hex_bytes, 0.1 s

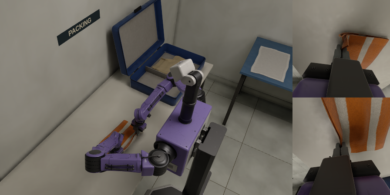R 16 1497 1155, -7 100 5, -82 -9 57, 7. L -125 1495 953, -7 100 5, -81 -8 57, 7. Base. Camera 1535, 4 70 71, 100 -5 0

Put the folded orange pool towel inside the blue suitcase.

7FC836769800800800F0C802839767800800800F22800800800
